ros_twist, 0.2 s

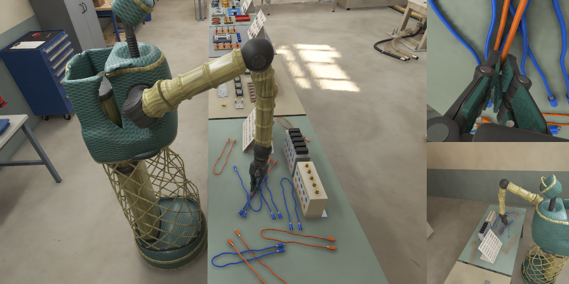R 559 -317 58, -15 -20 -97, 79 -61 0, 5. Base. Camera 307 -1196 1141, 4 76 -65, 99 -10 -5

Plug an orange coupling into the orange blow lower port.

twist: {linear: {x: -0.009, y: -0.013, z: -0.035}, angular: {x: 0.00, y: 0.00, z: 0.00}}
gripper: {position: 0.000}
cmd_vel: {linear: {x: 0.000, y: 0.000}, angular: {z: 0.00}}
